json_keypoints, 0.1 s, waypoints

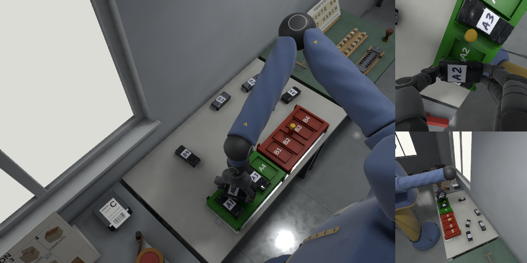R 490 35 138, 0 0 -100, -87 -50 1, 90, tips 0 -58 177, 15 55 178, -15 55 178. Base. Camera 153 425 1402, 44 -31 -84, -64 -76 -6
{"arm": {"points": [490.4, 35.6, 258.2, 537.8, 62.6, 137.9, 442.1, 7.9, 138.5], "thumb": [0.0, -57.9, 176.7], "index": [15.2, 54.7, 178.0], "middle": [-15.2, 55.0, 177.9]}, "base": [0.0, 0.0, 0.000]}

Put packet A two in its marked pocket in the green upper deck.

{"arm": {"points": [490.1, 24.2, 256.4, 534.7, 39.5, 136.2, 445.1, 6.9, 136.6], "thumb": [0.0, -47.6, 176.6], "index": [15.2, 45.9, 177.9], "middle": [-15.2, 46.2, 177.7]}, "base": [-0.3, 0.7, 0.000]}
